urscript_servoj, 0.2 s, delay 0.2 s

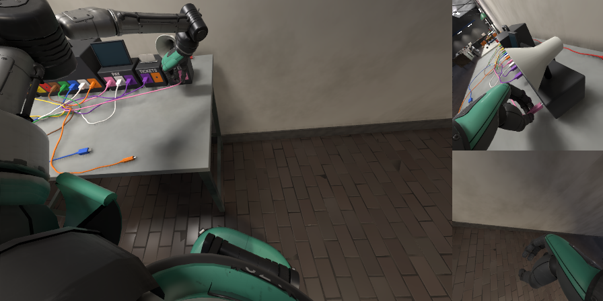R joints 149 84 -83 113 -90 109 -139, 394 -386 360, 1 1 -100, 96 -27 0, 24, tips 15 27 124, 24 66 125, 6 66 125, -10 40 66, -21 39 59. L joints 118 43 -122 72 73 -95 134, 612 420 50, 12 8 -99, 25 -97 -5, 3, tips 14 -40 124, 24 -60 125, 9 -55 125, -10 -40 62, -21 -39 56. Torso joints 175. Base. Head 21 46. Camera 163 29 384, 48 25 -84, 35 -93 -8
servoj([2.5985, 1.4646, -1.4542, 1.9750, -1.5732, 1.9094, -2.4276]) # right
rq_move(192) # right
set_thumb([0.015, 0.027, 0.124]) # right
set_index([0.024, 0.066, 0.125]) # right
set_middle([0.006, 0.066, 0.125]) # right
set_ring([-0.010, 0.040, 0.066]) # right
set_little([-0.021, 0.039, 0.059]) # right
servoj([2.0668, 0.7459, -2.1304, 1.2602, 1.2792, -1.6618, 2.3379]) # left
rq_move(248) # left
set_thumb([0.014, -0.040, 0.124]) # left
set_index([0.024, -0.060, 0.125]) # left
set_middle([0.009, -0.055, 0.125]) # left
set_ring([-0.010, -0.040, 0.062]) # left
set_little([-0.021, -0.039, 0.056]) # left
set_torso([0.175])
set_base([0.000, 0.000, 0.0000])
set_head([0.3706, 0.8008])

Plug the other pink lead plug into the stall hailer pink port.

servoj([2.5973, 1.4633, -1.4553, 1.9737, -1.5741, 1.9080, -2.4277]) # right
set_middle([0.006, 0.067, 0.125]) # right
servoj([2.0588, 0.7331, -2.1276, 1.2345, 1.2800, -1.6549, 2.3286]) # left
rq_move(255) # left
set_thumb([0.019, -0.071, 0.107]) # left
set_index([0.021, -0.045, 0.119]) # left
set_middle([0.005, -0.038, 0.116]) # left
set_ring([-0.010, -0.041, 0.057]) # left
set_little([-0.021, -0.039, 0.053]) # left
set_base([0.000, 0.000, -0.0002])
set_head([0.3694, 0.8008])
